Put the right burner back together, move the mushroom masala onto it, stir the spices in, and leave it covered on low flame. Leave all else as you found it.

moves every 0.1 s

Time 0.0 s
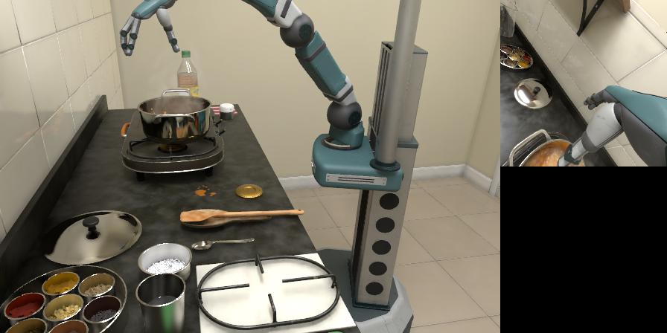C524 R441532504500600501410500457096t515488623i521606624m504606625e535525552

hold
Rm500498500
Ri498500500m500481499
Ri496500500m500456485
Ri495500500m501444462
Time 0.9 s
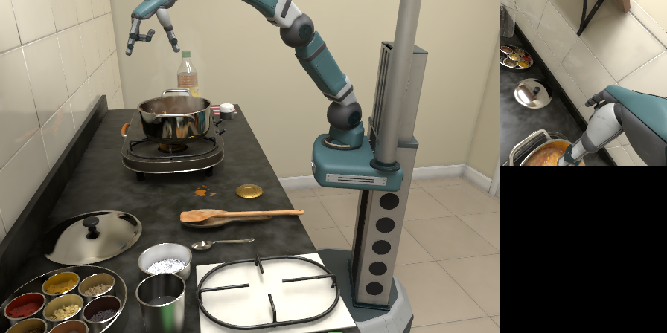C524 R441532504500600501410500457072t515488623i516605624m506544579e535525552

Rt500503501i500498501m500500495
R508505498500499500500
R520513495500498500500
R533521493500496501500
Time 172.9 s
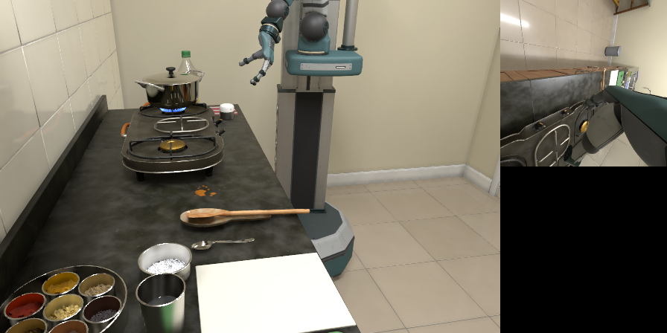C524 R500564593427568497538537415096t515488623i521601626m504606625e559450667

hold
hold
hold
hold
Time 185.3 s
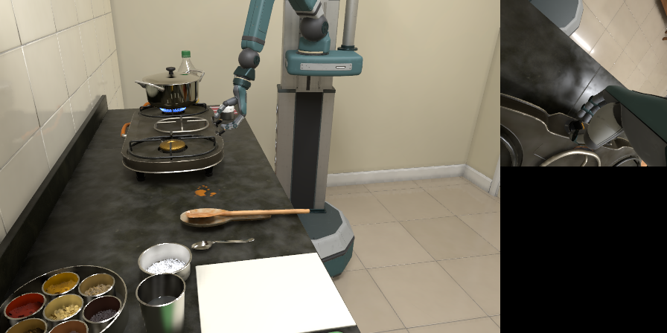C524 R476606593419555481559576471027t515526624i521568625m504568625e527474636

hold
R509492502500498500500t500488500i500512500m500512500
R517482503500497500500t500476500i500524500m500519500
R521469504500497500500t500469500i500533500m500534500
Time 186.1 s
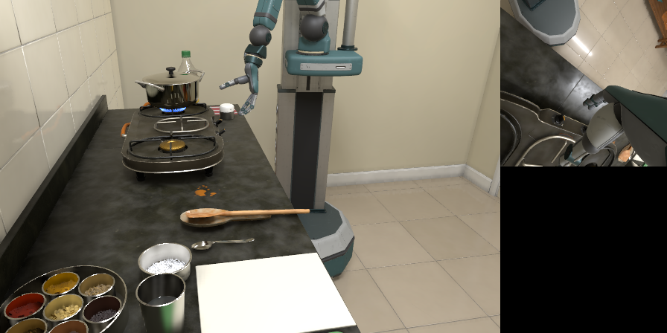C524 R487585594420555477560575473096t515490623i521602625m504606625e542459649

R519463499489515496500
R518470497486519494500t500499500
R517474496485520493500
R516478497485519493500
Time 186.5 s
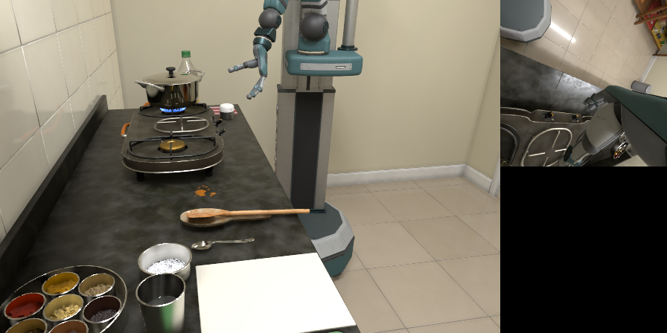C524 R495572594419558486555564446096t515488623i521606624m504606625e553453659

R514481497486517493500
R511485497489514494500
R508489498492510495500
R504494499495505498500
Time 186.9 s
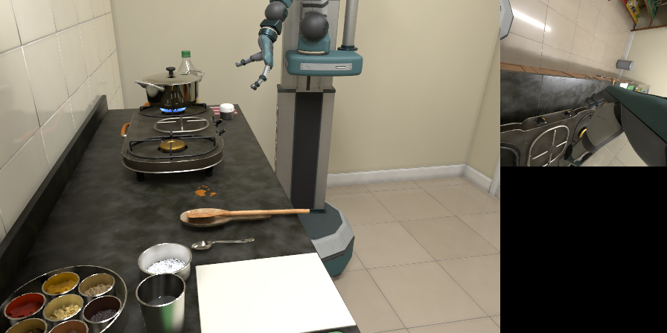C524 R499566593422562492548550428096t515488623i521606624m504606625e558451666

hold
R500500499500500500500
hold
hold
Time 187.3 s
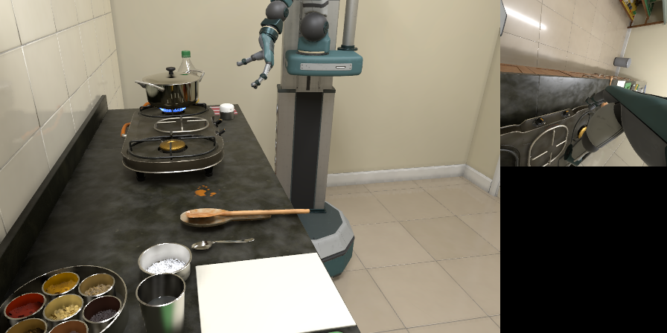C524 R500565593423563492546547425096t515488623i521606624m504606625e558451666

hold
hold
hold
hold
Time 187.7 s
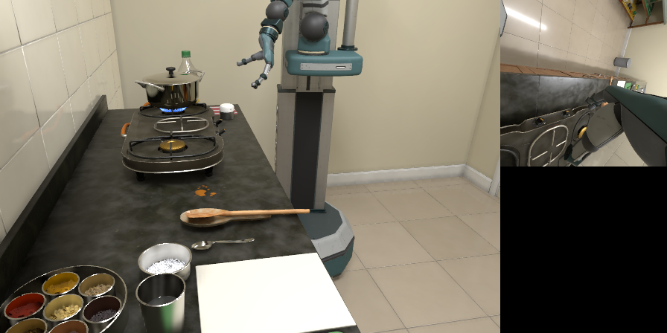C524 R500565593423563492546547425096t515488623i521606624m504606625e558451666

hold
hold
hold
hold
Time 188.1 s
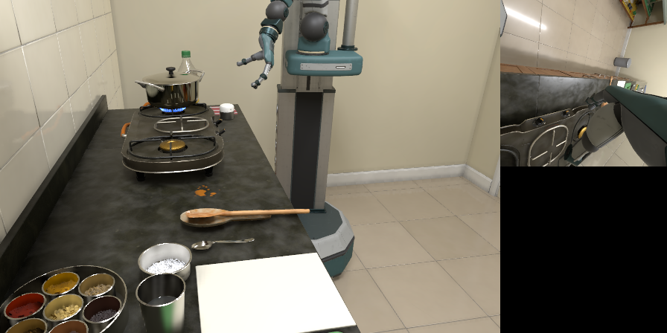C524 R500565593423563492546547425096t515488623i521606624m504606625e558451666

hold
hold
hold
hold
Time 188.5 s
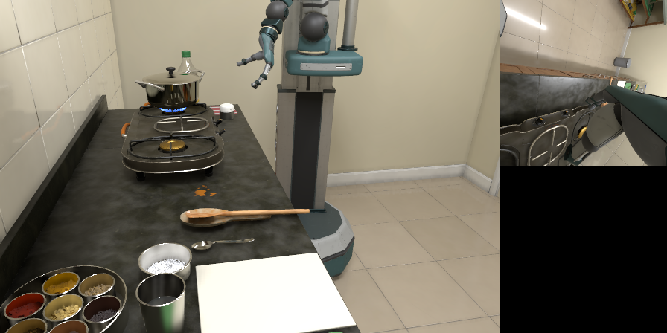C524 R500565593423563492546547425096t515488623i521606624m504606625e558451666

done
